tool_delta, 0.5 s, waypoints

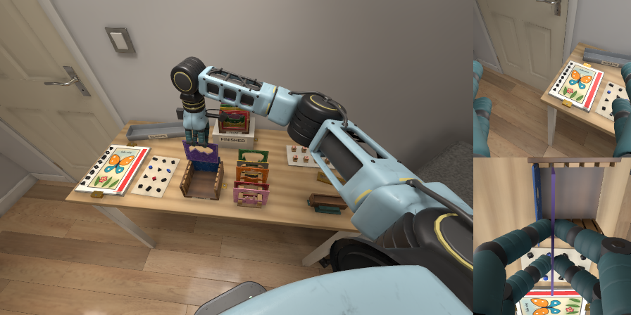R -121 411 424, -5 100 0, -10 0 -99, 0, tips 19 -6 131, 19 7 131, -19 7 130, -19 -7 130. L -514 175 87, -34 36 87, 93 -1 37, 112, tips 19 66 131, 19 -66 131, -19 -66 131, -19 66 131. Base. Head -24 49. Camera 1418, 0 75 66, 100 0 0

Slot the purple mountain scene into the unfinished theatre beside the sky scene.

R499500518500500500500t500511495i500484492m500484492r500514493 L500500500500500500500 B500500500 E500500
